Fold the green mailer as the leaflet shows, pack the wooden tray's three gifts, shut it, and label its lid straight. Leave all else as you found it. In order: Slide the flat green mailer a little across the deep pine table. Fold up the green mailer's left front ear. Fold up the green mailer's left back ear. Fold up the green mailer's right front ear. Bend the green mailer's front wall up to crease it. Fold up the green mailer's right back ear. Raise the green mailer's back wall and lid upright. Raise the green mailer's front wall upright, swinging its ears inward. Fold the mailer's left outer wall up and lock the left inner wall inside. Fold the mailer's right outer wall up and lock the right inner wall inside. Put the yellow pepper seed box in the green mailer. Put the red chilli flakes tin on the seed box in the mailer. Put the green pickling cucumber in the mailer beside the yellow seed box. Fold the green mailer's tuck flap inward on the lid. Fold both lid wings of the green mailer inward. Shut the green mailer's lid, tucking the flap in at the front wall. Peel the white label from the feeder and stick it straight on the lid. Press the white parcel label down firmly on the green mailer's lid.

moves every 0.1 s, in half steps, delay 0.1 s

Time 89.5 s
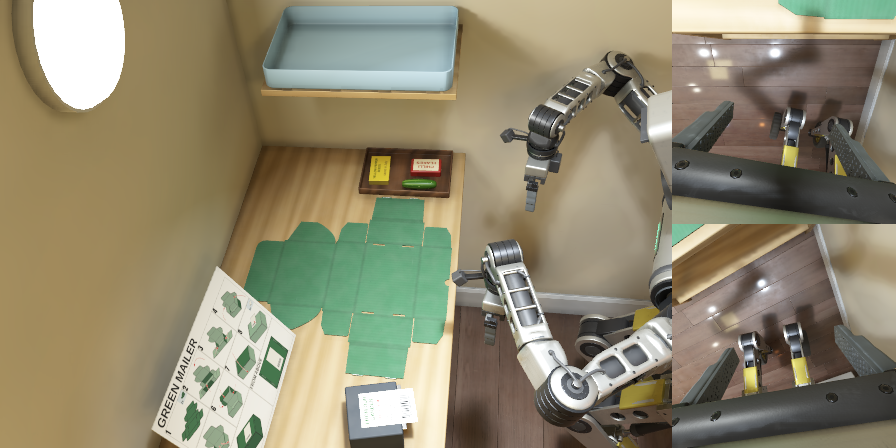C549 R586820543500600500538500592110e636776593 L552834463500600500538500593110e568789393

hold
R500498500 L500498500
R500490500e500490500 L500490500e500490500
R500478500e500478500 L500478500e500478500
R500468500e500468500 L500468500e500468500
R500460500e500462500 L500460500e500462500
R500452500e500456500 L500452500e499456502
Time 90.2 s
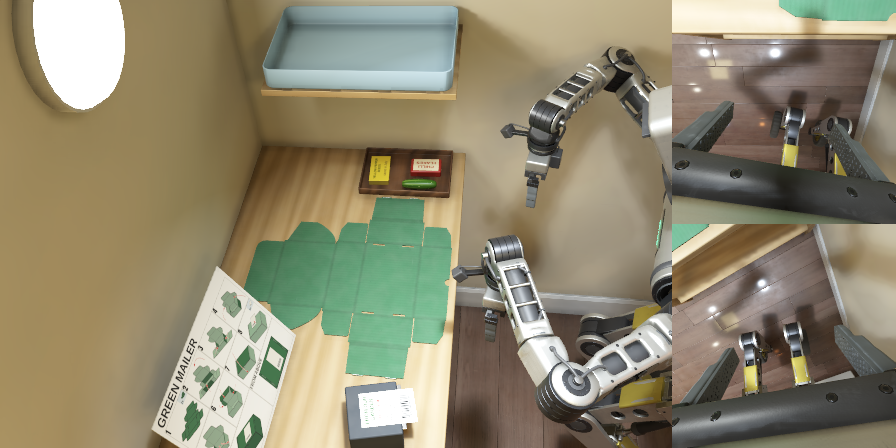C549 R586814543500600500538500592110e636770593 L552828463500600500538500593110e568782393

R500448500e501452498 L500448500e499452502
R500454500e500456500 L500454500e500456500
R500456500e500458500 L500456500e500458500
R500460500e500460500 L500460500e500458500
R500460500e500458500 L500460500e500458500
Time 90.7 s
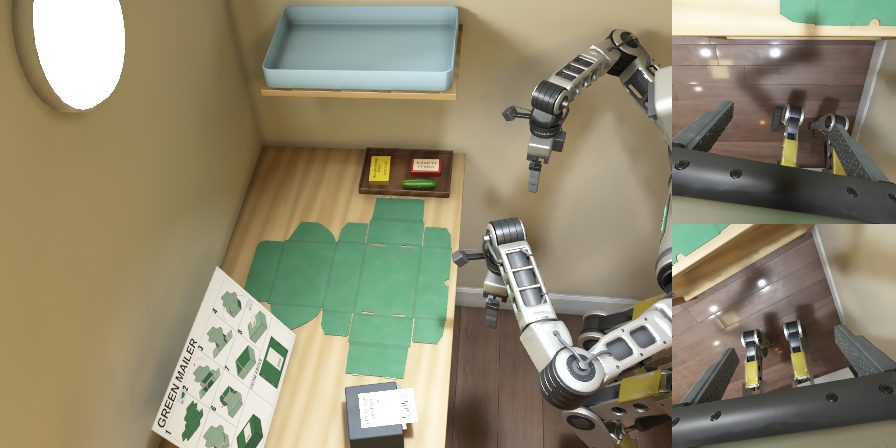C549 R586801543500600500538500592110e636758593 L552815463500600500538500593110e568770394

R500460500e500458500 L500458500e500458500
R500460500e500458500 L500460500e500460500
R500458500e500458500 L500460500e500460500
R500456500e500458500 L500458500e500458500
R500460500e500460500 L500460500e500458500
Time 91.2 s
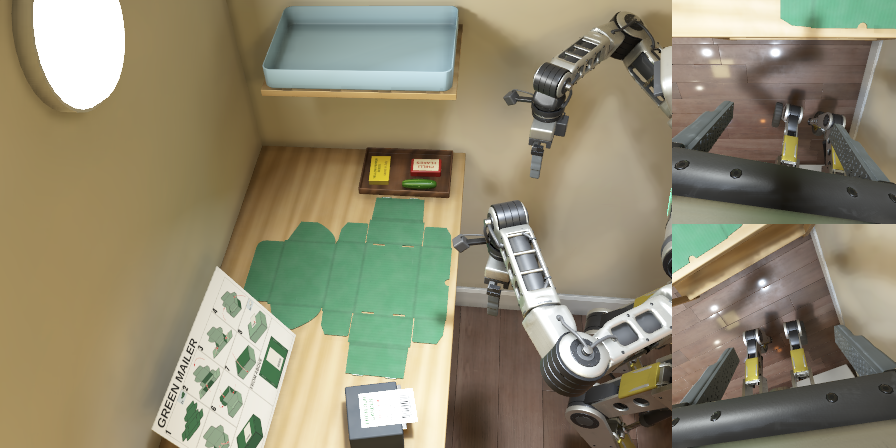C549 R586790543500600500538500592110e636746593 L552804463500600500538500593110e568759394

R500460500e500460500 L500460500e500460500
R500460500e500460500 L500458500e500460500
R500458500e500458500 L500458500e500460500
R500460500e500460500 L500460500e500458500
R500462500e500460500 L500464500e500460500
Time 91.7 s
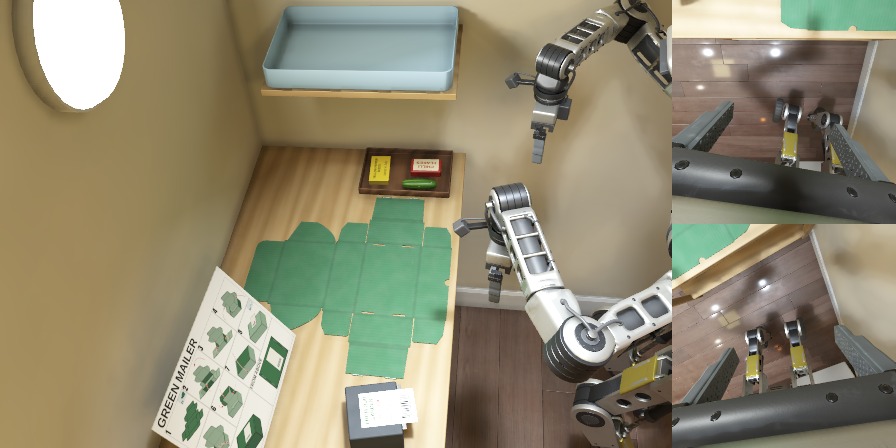C549 R586779543500600500538500592110e636735593 L552793463500600500538500593110e568748394

R500460500e500460500 L500460500e500460500
R500460500e500460500 L500458500e500460500
R500460500e500460500 L500460500e500460500
R500464500e500462500 L500464500e500462500
R500470500e499466502 L500472500e500464500
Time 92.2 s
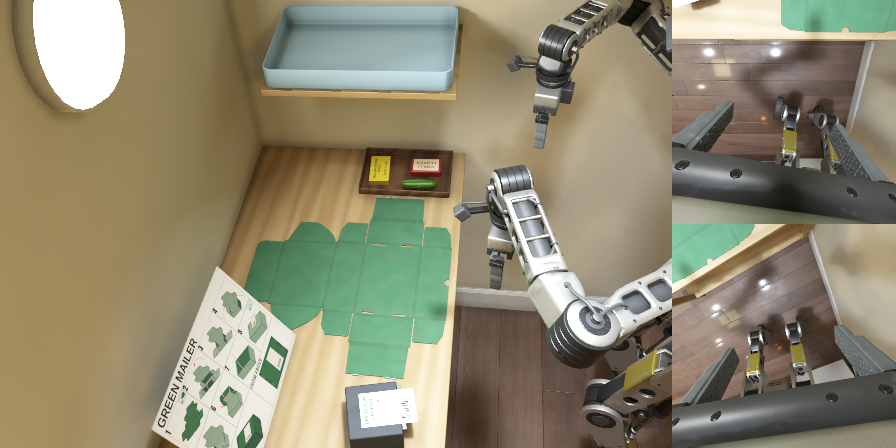C549 R586768543500600500538500592110e636724593 L552782463500600500538500593110e568737394

R500480500e499472502 L500480500e501472498
hold
hold
hold
hold
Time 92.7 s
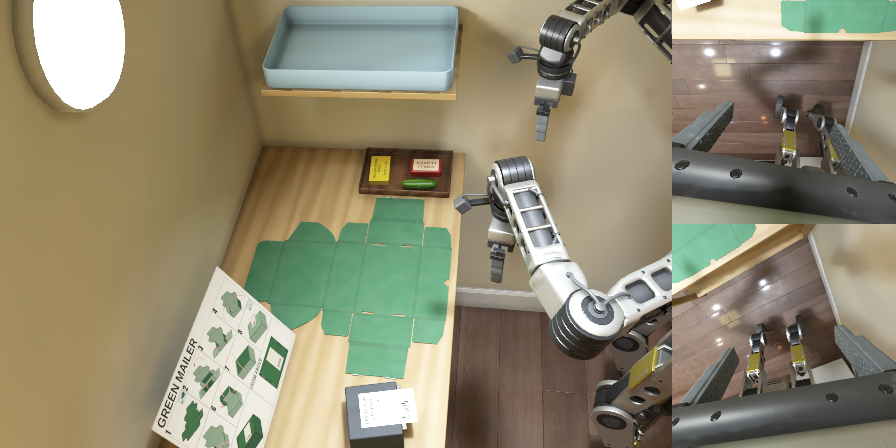C549 R586765543500600500538500592110e636721593 L552779463500600500538500593110e568734393

hold
R500498500
B496500508
B490500525
L503498497 B482499543
R502498494 B477499554
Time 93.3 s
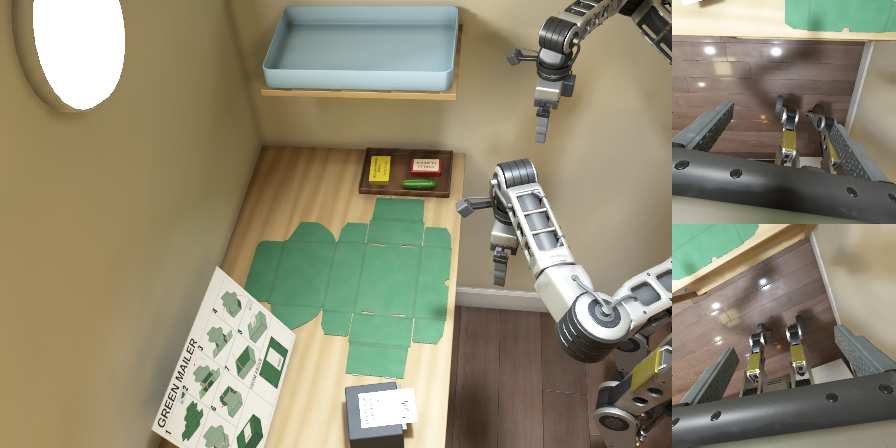C549 R585765538500600500534500594110e632721590 L556779457500600500533500594110e578734386

L501498496 B476499555
B480499548
L499500502 B486499532
R497500503 L499500504 B494500513
R499500504 L498500506
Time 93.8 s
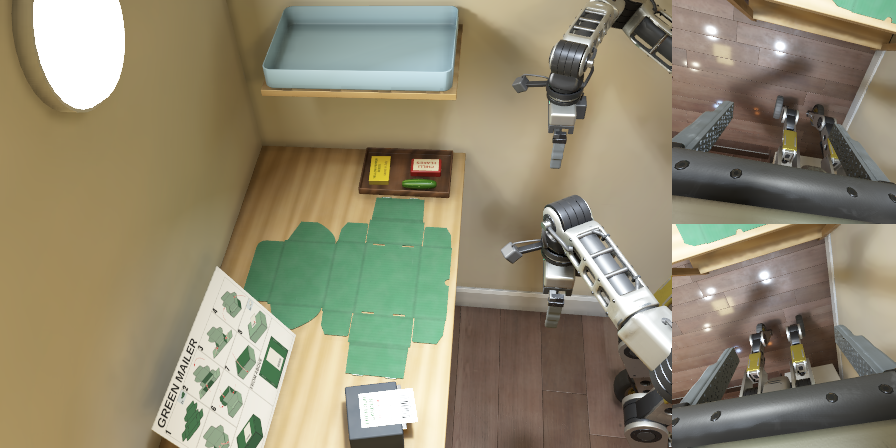C549 R587765521500600500518500598110e625721581 L571778436500600500517500598110e601734371

hold
hold
hold
R500500500
hold
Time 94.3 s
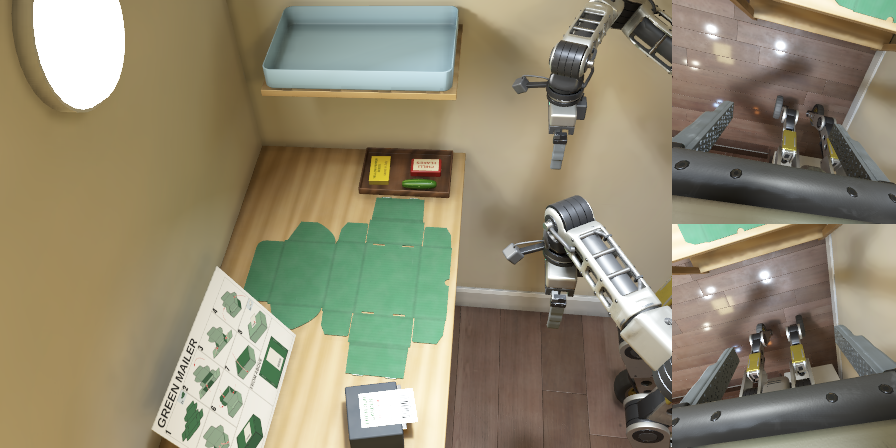C549 R587765521500600500518500598110e625721582 L570778437500600500518500598110e600734372

hold
hold
R492516482485516494500
R481534462466532489500
R470548445452550481500
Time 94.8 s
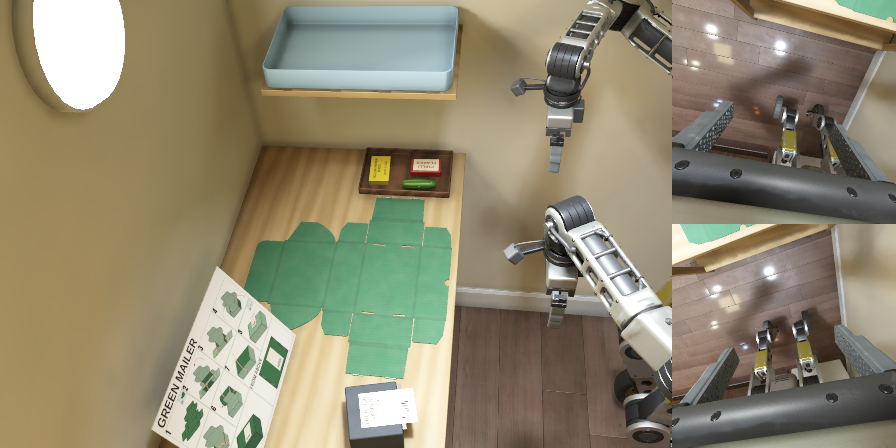C549 R585768517504599488529511595110e624725582 L571778437500600500518500598110e600734372

R466550435444564473500
R464548429440570467500
R461542431441570464500e497560512
R461536437445570459500
R461530441447570455500
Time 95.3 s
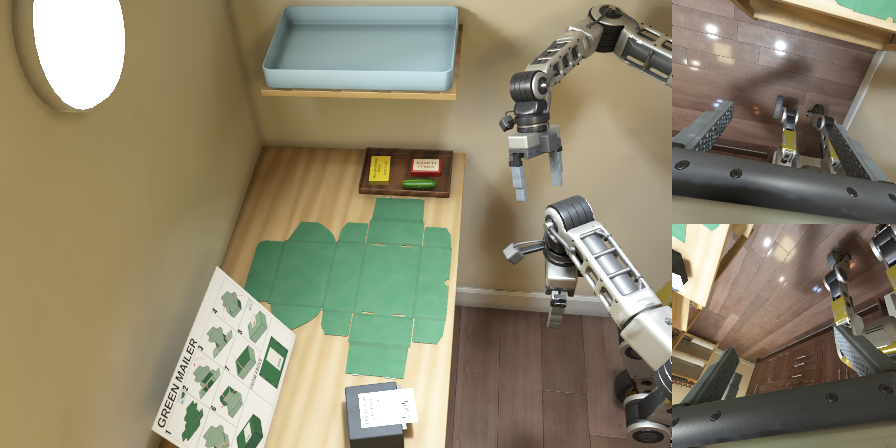C549 R575780500508577436584530546110e622741585 L570778437500600500518500598110e600733372

R463524447448570451500
R465518454450568448500
R467514459449564445500
R467514463449562443500
R468512472451560440500
